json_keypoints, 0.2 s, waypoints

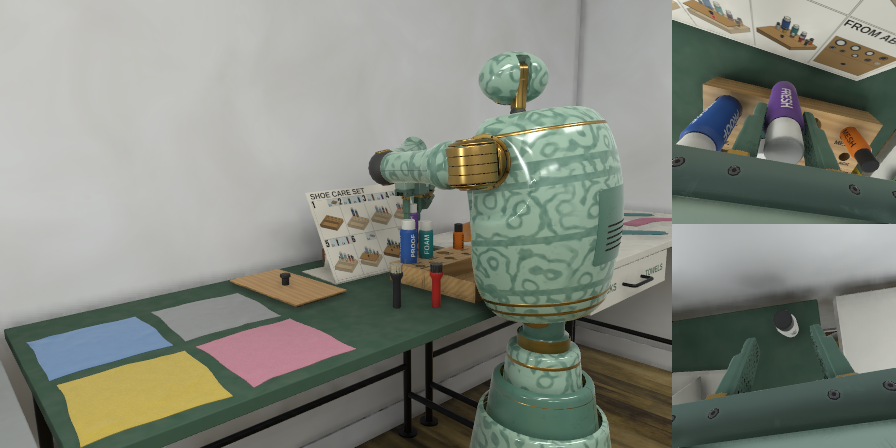R 684 -408 112, 54 -3 -84, -9 -100 -2, 56. L 475 -122 174, 0 1 -100, -13 -99 -1, 37. Base. Camera -481 1285 466, 66 -73 -18, -74 -67 -3
{"right": {"points": [619.4, -404.2, 212.7, 687.8, -370.0, 112.9, 681.2, -445.4, 111.2]}, "left": {"points": [474.5, -122.8, 294.2, 470.8, -150.2, 174.1, 478.4, -94.0, 174.4]}, "base": [0.0, 0.0, 0.000]}

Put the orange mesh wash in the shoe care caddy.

{"right": {"points": [619.1, -404.0, 212.9, 687.6, -369.7, 113.1, 681.0, -445.2, 111.4]}, "left": {"points": [446.3, -156.2, 290.0, 443.5, -181.9, 170.0, 450.5, -130.6, 170.1]}}
